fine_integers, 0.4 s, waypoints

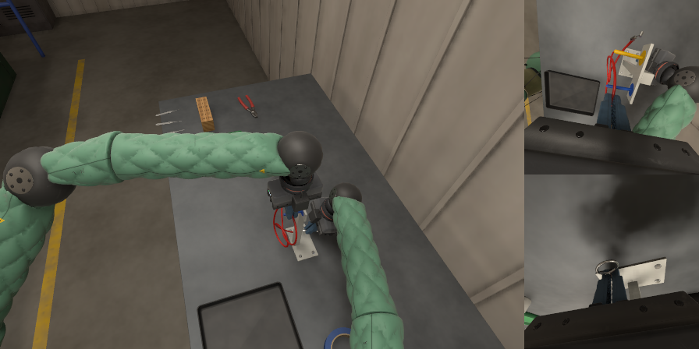R 911 -236 20, -18 34 -92, -74 -67 -10, 4. L 782 -222 290, 0 0 -100, 76 -65 0, 4. Camera 427 -375 916, 52 35 -78, 54 -84 -1
91066,-23603,2012,-26282,11330,4513,429,78180,-22216,28994,28538,13120,-8,381

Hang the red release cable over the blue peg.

91051,-23578,2032,-26302,11343,4482,9,78775,-23066,27501,28510,13112,32,0
